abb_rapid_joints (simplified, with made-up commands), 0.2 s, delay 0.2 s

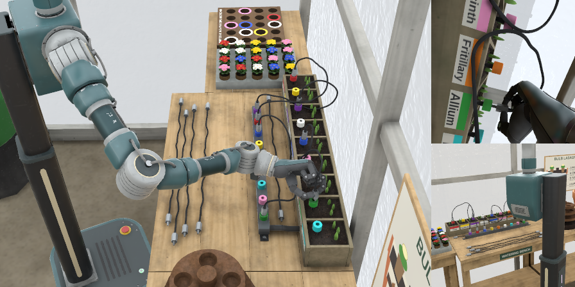R joints 16 63 -36 86 -29 -55 38, 559 -585 143, 16 -93 -33, 97 10 21, 1, tips 14 35 105, 19 58 108, 7 45 63, -10 43 56, -23 42 51. Torso joints 762. Base. Camera -40 -1353 1192, 28 69 -67, 92 -40 -3
MoveAbsJ [16.4,62.7,-35.9,85.6,-28.8,-55.1,37.7], v10, fine, tool0;
g_MoveTo 1.5;
Set_thumb [14.0,34.9,105.5];
Set_index [18.9,57.5,107.8];
Set_middle [6.6,45.3,62.5];
Set_ring [-10.4,43.3,55.9];
Set_little [-22.6,42.1,51.0];
Set_torso [762.4];
Set_base [0.0,0.0,0.0];

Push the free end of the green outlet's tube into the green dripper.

MoveAbsJ [16.3,63.4,-35.6,86.7,-27.8,-55.7,36.8], v30, fine, tool0;
g_MoveTo 0.0;
Set_thumb [18.9,47.3,99.0];
Set_index [21.5,43.4,100.2];
Set_middle [6.6,45.2,62.6];
Set_ring [-10.8,43.7,55.0];
Set_little [-22.2,42.1,51.1];
Set_base [0.1,-0.1,0.0];
